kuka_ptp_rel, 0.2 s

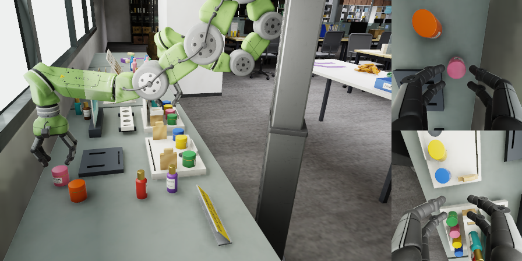R joints -18 -39 61 91 59 -147 57, 353 -109 169, 0 0 -100, 94 35 0, 40, tips 18 -28 146, 18 28 146, -18 28 146, -18 -28 146. L joints 13 19 22 53 39 -116 -126, 569 313 88, 0 0 -100, 88 47 0, 45, tips 18 31 146, 18 -30 146, -18 -31 147, -18 31 146. Torso joints 825. Base. Camera -35 974 536, 22 -89 -39, -97 -25 3

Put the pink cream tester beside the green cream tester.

R: GRIP(40.6)
L: PTP_REL {A1 -0.06, A2 -0.27, A3 0.17, A4 0.21, A5 0.09, A6 -0.16, A7 0.15}
L: GRIP(45.3)
